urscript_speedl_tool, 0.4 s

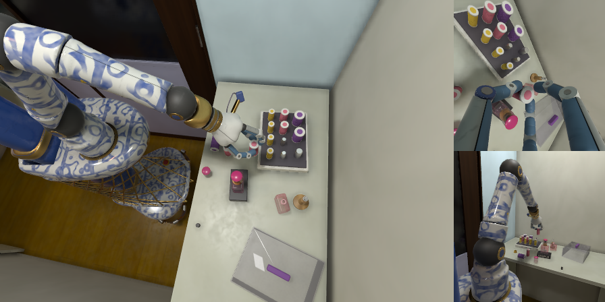R 19 601 251, 67 74 -11, 28 -38 -88, 26, tips 0 -22 146, 15 9 145, -20 13 146. Base. Camera 831, -10 93 36, 99 10 0

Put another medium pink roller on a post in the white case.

speedl(in_tool([0.140, -0.083, 0.167, 0.24, 0.16, -0.21]), a=5)
rq_move(235)
set_thumb([0.000, 0.000, 0.000])
set_index([0.000, 0.000, 0.000])
set_middle([0.000, 0.000, 0.000])
set_base([0.000, 0.000, 0.000])
